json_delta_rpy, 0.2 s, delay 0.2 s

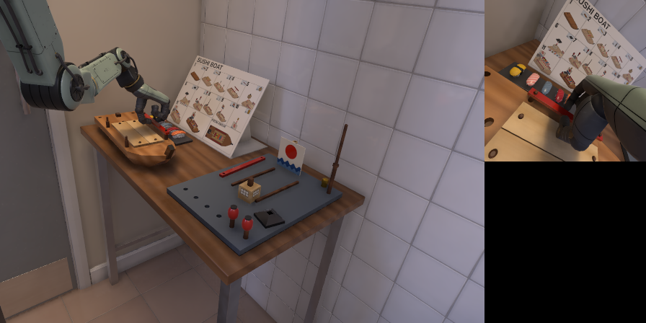R 398 496 910, 2 0 -100, 97 25 2, 5, tips 22 38 128, 24 71 131, 8 54 75, -13 52 67. Base. Camera 230 -644 1372, 38 80 -46, 92 -37 10

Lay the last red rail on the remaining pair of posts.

{"arm": {"grip": 0.09, "thumb": {"thumb_x": 0.0, "thumb_y": 1.2, "thumb_z": -0.1}, "index": {"index_x": 0.2, "index_y": 2.2, "index_z": 0.0}, "middle": {"middle_x": 0.0, "middle_y": -0.6, "middle_z": 4.7}, "ring": {"ring_x": 0.0, "ring_y": -1.6, "ring_z": 4.5}}}
